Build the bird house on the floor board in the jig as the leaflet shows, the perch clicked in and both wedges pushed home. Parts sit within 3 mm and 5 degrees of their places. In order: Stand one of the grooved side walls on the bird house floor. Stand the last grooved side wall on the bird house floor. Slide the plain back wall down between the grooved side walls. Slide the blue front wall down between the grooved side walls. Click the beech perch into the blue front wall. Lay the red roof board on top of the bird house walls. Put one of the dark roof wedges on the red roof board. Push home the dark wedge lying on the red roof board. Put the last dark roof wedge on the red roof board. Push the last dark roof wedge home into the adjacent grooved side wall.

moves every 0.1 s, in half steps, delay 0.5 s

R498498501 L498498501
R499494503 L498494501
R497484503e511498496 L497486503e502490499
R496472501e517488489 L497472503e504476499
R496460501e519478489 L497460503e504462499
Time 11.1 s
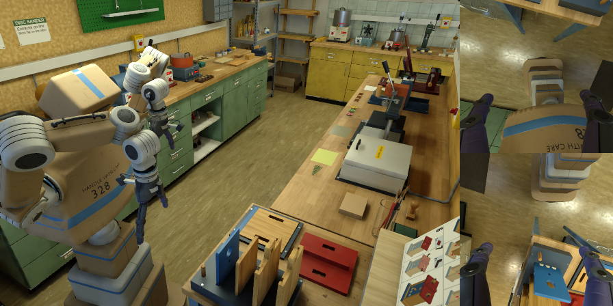C531 R448649412500600500527500596126t500426646i500574647e395576390 L443638481500600500473500404126t500575646i500426647e430571537

R498450501e518470496 L498452501e499458496
R498442501e513466501 L498442501e491454493
R499448503e511464502 L498446501e493456494
R497450503e508462504 L496450501e499456496
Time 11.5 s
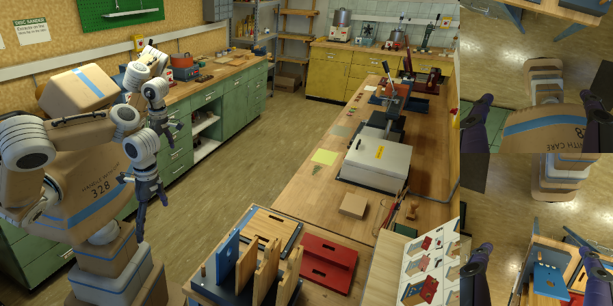C531 R447647412500600500527500596126t500426646i500574647e395576390 L442637481500600500473500404126t500575646i500426647e429571537

R497452503e505460502 L497454503e501458497
R498452501e503458503 L499454503e501458497
R498454501e501458504 L499456503e501458497
R498456501e501458504 L498454501e500458496
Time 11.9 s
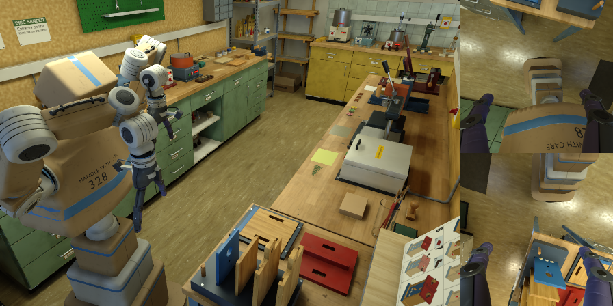C531 R448637412500600501527499596126t500426646i500574647e398569388 L443626481500600500473500404126t500575646i500426647e429562536

R497454503e501456504 L496454501e501456497
R497458503e503460501 L496458501e504460499
R497454503e503458503 L499454503e501458497
R499456503e503458503 L499454503e501460497
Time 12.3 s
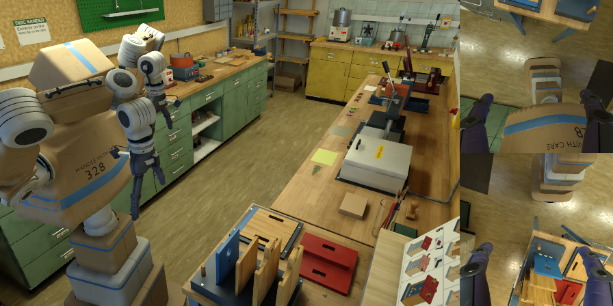C531 R448627412500600500527500596126t500426646i500574647e398561388 L443617481500600500473500404126t500575646i500426647e428552536

R498454501e503458503 L498454501e503458497
R498454501e503458501 L496456501e503458497
R496460501e504460499 L497460503e508462499
R497468503e507464495 L497468503e515466501
